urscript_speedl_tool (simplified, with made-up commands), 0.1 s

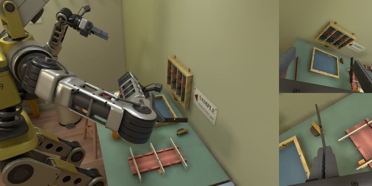R 68 566 720, 59 81 -3, -5 0 -100, 2. L -174 333 1071, 89 46 -10, 12 -41 -90, 110. Base. Camera 666, -2 52 85, 100 3 0

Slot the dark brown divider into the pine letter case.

right: speedl(in_tool([-0.011, -0.071, -0.005, 0.38, 0.00, -0.57]), a=5)
right: rq_move(255)
left: speedl(in_tool([0.000, 0.000, 0.000, 0.00, 0.00, 0.00]), a=5)
left: rq_move(0)
set_base([0.000, 0.000, 0.00])
